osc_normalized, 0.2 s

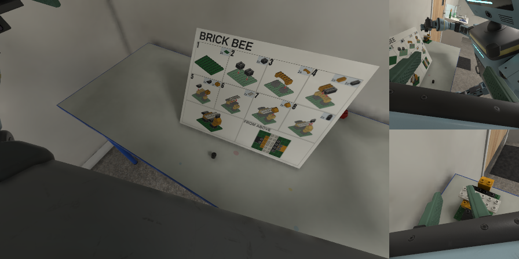R 568 -668 145, 32 -77 -55, -92 -39 0, 43. L 377 323 370, -13 -99 -7, -99 13 0, 110. Base. Camera 210 18 450, 52 14 -84, 26 -97 0

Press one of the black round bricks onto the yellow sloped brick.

[0.058, 0.113, 0.009, 0.001, -0.013, 0.224, 0.21, 0.000, 0.000, 0.000, 0.000, 0.000, 0.000, -1.00, 0.000, 0.000, 0.000]
